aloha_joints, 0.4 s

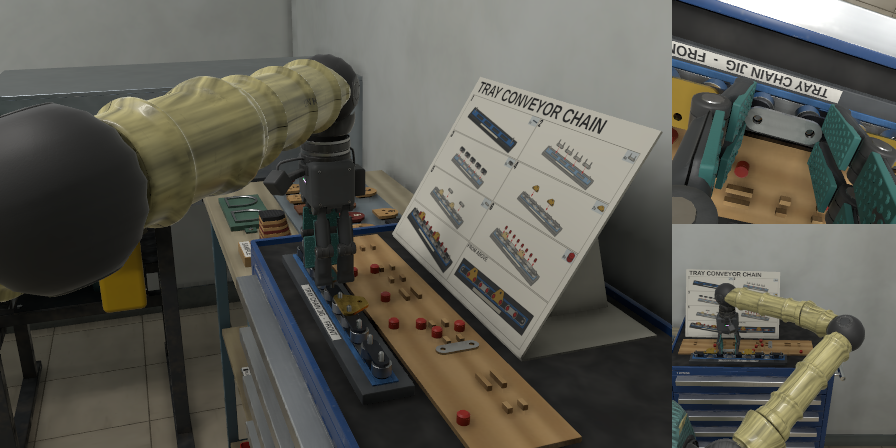R joints 116 38 76 106 -70 -87 -122, 697 -93 1025, 0 -1 -100, -12 99 -1, 51. Torso joints 536. Camera 569 -935 1400, 15 92 -35, 99 -17 -1
[2.030, 0.657, 1.327, 1.847, -1.221, -1.527, -2.122, 0.45, 0.536]

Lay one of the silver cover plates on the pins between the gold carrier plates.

[2.023, 0.658, 1.319, 1.854, -1.229, -1.513, -2.118, 0.37, 0.536]
